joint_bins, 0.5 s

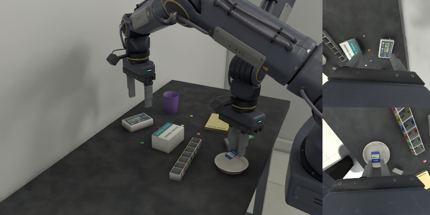R joints -41 59 7 108 -39 31 6, 311 99 52, 1 4 -100, 97 -25 0, 23. L joints -1 62 16 56 -37 70 -80, 631 131 123, 1 0 -100, 97 -25 1, 84. Torso joints 534. Camera 1 771 527, 58 -69 -44, -77 -64 -2

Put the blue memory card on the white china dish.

126 141 121 126 123 116 132 0 128 128 128 128 128 128 128 194 128
